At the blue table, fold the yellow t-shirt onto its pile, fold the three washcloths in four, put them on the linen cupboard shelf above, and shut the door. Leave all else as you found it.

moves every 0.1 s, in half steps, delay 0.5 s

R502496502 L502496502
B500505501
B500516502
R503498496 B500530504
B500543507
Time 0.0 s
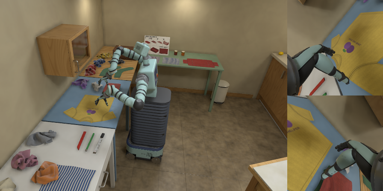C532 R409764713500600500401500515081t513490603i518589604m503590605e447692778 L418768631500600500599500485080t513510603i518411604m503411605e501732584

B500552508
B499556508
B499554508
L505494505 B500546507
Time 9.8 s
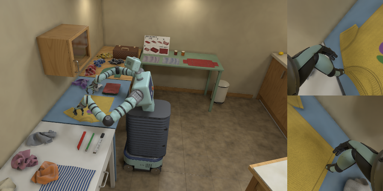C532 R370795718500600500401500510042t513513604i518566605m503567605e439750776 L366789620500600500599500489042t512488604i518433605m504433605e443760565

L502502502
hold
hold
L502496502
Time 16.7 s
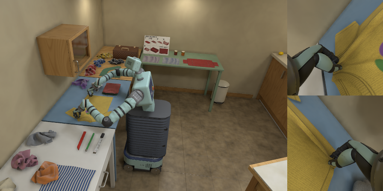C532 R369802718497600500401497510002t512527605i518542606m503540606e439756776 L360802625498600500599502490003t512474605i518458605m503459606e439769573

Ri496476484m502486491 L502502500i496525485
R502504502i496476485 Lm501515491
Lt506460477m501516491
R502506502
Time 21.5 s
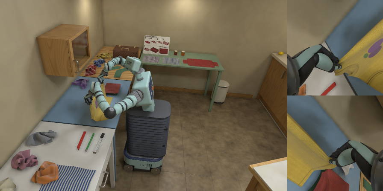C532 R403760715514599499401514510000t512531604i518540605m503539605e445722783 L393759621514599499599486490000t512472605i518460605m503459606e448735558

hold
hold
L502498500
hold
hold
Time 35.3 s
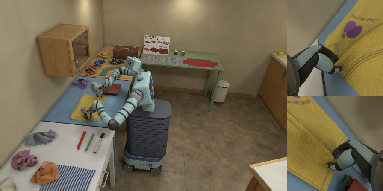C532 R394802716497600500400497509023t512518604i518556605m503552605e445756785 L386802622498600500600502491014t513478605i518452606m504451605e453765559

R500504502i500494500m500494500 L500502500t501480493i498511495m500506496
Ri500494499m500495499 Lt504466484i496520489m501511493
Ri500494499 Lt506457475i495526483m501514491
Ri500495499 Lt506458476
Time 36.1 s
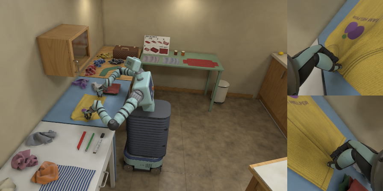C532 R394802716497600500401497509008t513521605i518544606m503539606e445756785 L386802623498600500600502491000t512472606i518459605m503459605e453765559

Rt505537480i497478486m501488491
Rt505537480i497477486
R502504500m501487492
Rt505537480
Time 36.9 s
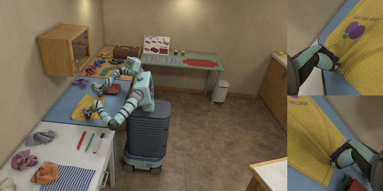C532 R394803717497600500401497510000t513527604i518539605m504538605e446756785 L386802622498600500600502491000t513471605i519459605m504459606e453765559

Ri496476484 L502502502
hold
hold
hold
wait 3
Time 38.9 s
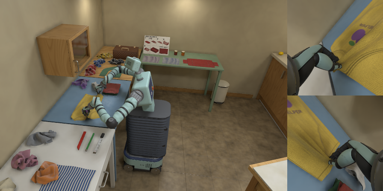C532 R390792717495600501401495510000t513527604i518539604m504538606e444750784 L382792623495600501599505490000t513471605i519459605m504459606e451761559

R465458505501500506500 L465458503501500508500
R465460503501500506500 L465460503501500506500
R465462505501500506500 L463460505501500506500
R463460505499500508500 L463462505499500508500
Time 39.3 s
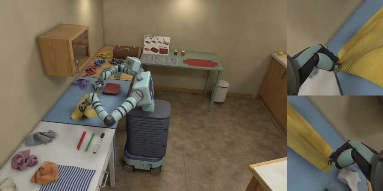C532 R383782718491600501401491510000t513527604i518539604m504538606e443746783 L374782623491600501599509490000t513471605i518458605m504459606e446757562

R461464505499500508500 L463464505499500508500
R461466505501498506500 L461464505501500506500
R465470505501500506500 L465468505501500506500
R471476504 L471476504
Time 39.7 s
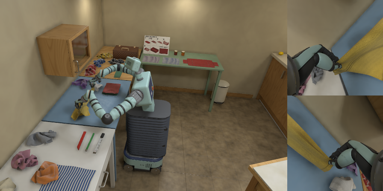C532 R374774719486599502402486510000t513527604i518539604m504538606e441742781 L366773624486599502598514490000t513471605i518458605m504459606e441755565

R481482504499500504500 L479482503499500504500
R490488503 L490488503
R496492501 L498492502
hold
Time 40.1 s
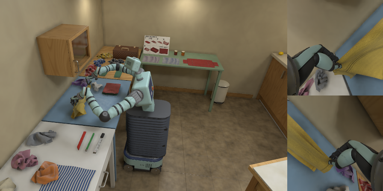C532 R365766720482598502402482510000t513527604i518539604m504538606e439740778 L356766625482598502598518490000t513471605i518458605m504459606e436754570

hold
hold
hold
hold
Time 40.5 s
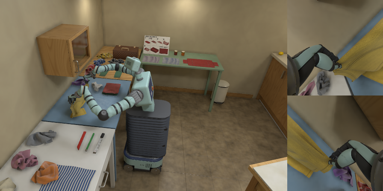C532 R361763720480598502403480510000t513527604i518539604m504538606e438739776 L352763626480598502597520490000t513471605i518458605m504459606e433753573

R504498503
hold
R504498501
hold
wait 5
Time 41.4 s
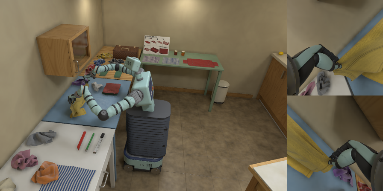C532 R361764720480598502403480510000t513527604i518539604m504538606e438739776 L352763625480598502597520490000t513471605i518458605m504459606e433753573

R506498501 L504500501
R510500501502500502500 L508502501502500502500
R514506502501500504500 L514506500501500504500
R520510501499500504500 L520510501
R526514499499500504500 L526514499499500504500
R531518498499500504500 L531518498501500506500
R535522497499500504500 L533522496
R537524497501500504500 L535524497499500504500
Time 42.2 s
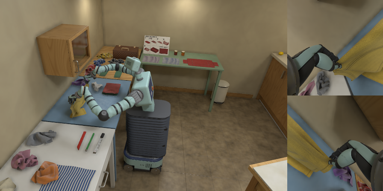C532 R362764720479598503403479510000t513527604i518539604m504538606e438739776 L353764625479598502597521490000t513471605i518458605m504459606e433753573

R536526499501500504500 L537524497499500506500
R534526499499500506500 L536524499501500504500
R533526498499500506500 L534526499501500504500
R533526498501500504500e509514509 L533528498501500504500
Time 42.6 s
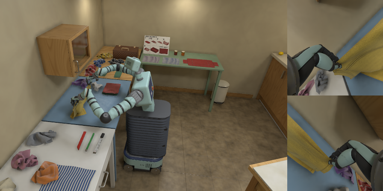C532 R367768720476597502404475510000t513527604i518539605m504538606e440742779 L358768625475597503596525490000t513471605i518458605m504459606e438756569

R533526496501500504500e507512507 L533526496499500504500
R533528496501500504500 L533526496499500506500
R533528498499500506500 L533528496501500506500
R533528498499500506500 L533528498501500504500
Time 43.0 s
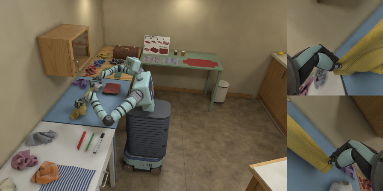C532 R374775719471596503405471510000t513527604i518539605m504538606e442746783 L366774624472596503595529490000t513471605i518458605m504459606e444759564

R533528498501500504500 L531528498499500506500
R531530498501500504500 L531530498499500506500
R531530498501500506500 L531530498501500506500
R531530498501500506500 L531530498501500506500
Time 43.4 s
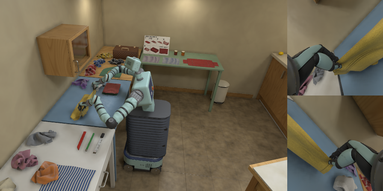C532 R381781718468595504406468510000t513527604i518539605m504538606e444749785 L372781623468595504594533490000t513471605i518458605m504459606e450762560

R531530498501500506500 L531530498501500506500
R531530498499500506500 L531530498499500506500
R531528498499500506500 L531528498499500506500
R528524500501500506500e508520501 L529524498
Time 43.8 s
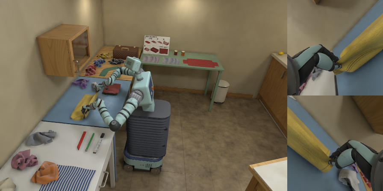C532 R387788718464593504407464509000t513527604i518539605m504538606e446755786 L379788623463593504593537490000t513471605i518458605m504459606e457766557

R524520499501500504500 L524520499499500504500
R518516498500500502500 L518516498
R512510500500500502500 L512510498502500502500
R508504501 L508504499
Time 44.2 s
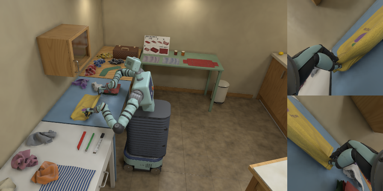C532 R394795717459591504409459509000t513527604i518539605m504538606e449761787 L385795622459591504591541491000t513471605i518458605m504459606e464770555

R506500501 L506500501
hold
hold
hold
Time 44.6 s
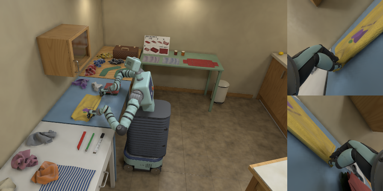C532 R398800717457590504410457509000t513527604i518539605m504538606e451766787 L389800622457590505590543491000t513471605i518458605m504459606e470774555

hold
Rt505534483i497479488m501490493 Lt505464480i496523486m500511493
R504496501t502516494i499498498m500507499 L504494501t502483493i499504498m500497498
R508494501500500502500t500493500i500520502m500522500 L506494501t500509499i500484501m499483500
R510494499t500484500i500526500m500523500 L508494501t499519500i500477500m499480500
R508494501t500479501i500525499m500517499 L510492499498500502500t499522500i499478499m499483500
R508494501t500487501i500512499m500511500 L510492499t500513500m500488500
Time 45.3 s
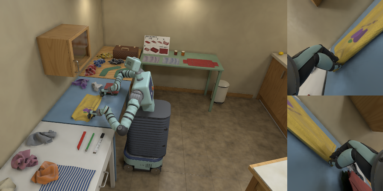C532 R399801717457590505410456509000t513527604i518539605m504538606e451767787 L390801622456590505589544491000t513471605i518458605m504459606e471774554

R508494499t500496500m500506500 L508494501t500504500m500494500
R508494499 L508494501i500499500
R508494499i500499500 L506494499
R506494501 L506494499
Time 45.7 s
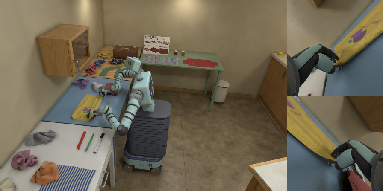C532 R400800717456590504411456509027t513520604i518560606m503559606e452767787 L391800622456590505589544491027t513481605i518441606m504441606e471774554

hold
hold
hold
R508484499501500496500 L508484501499500496500
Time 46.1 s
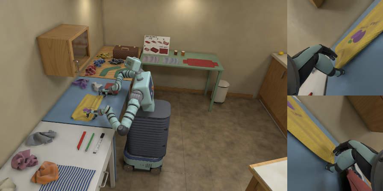C532 R401799717456590504411456509042t513512604i518567605m503567605e452768787 L392799621456590504589544490043t513489605i517433605m504433605e472774554

R514468500499500494500e494484501 L514468500499500492500
R516452500499498490500e490470503 L516452500499502490500
R514442500500494486500e489458505 L514442502498506486500
R508444499500488482500 L508442503496514483500
R500448498500482482500 L499448504496520483500
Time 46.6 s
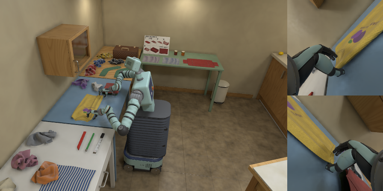C532 R401799717456590504411456509042t513512604i518567605m503567605e452768787 L393799621456590504589544491042t513488605i518433605m504433605e473773553

R492452497500480482500 L495452505496522483500
R488456498500480482500 L493454507496520483500
R482462498500478484500 L491462509496520483500
R476468495500478484500 L489468509496520483500
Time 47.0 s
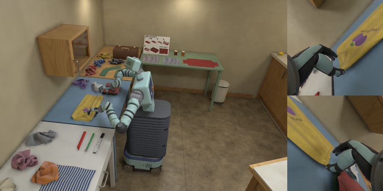C532 R404790716463593503407463507042t513512604i518567605m503567605e450762788 L396790621464593504592537488042t513488605i518433605m504433605e469763551

R478478495500484488500 L487478508498516488500
R484486498499490492500 L489488507499512492500
R492492499
L502494500
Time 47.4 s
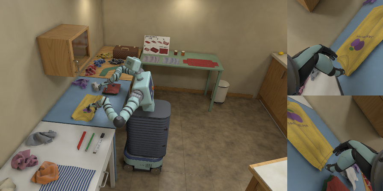C532 R403780715476597500403476493042t513512604i518567605m503567605e450751791 L395780622477597505593524473042t513488605i518433605m504433605e466748549

hold
hold
R504506501500506500500 L502506500498494498500
R508518501500512498500 L502518500498488498500
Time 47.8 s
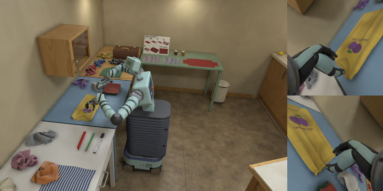C532 R399776714486599497403486481042t513512604i518567605m503567605e450747791 L392776624487599506591514461042t513488605i518433605m504433605e461744551

R510532499501518496500 L500530500498480498500
R510542499501524494500 L500540498499474496500
R508550499501526494500 L500548498499474494500
R506556499501524494500 L498554498499474494500
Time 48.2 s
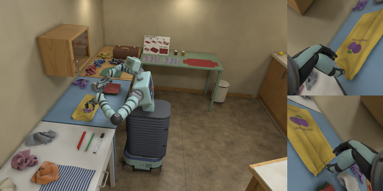C532 R398775714487599497403486481042t513512604i518567605m503567605e449746791 L392776624487599506591514460042t513488605i518433605m504433605e461744551

R504558501501520496500 L496558497499478496500
R502558502500514498500 L496560497498486498500
R500550502 L496550497498492500500
R500538502 L498538498
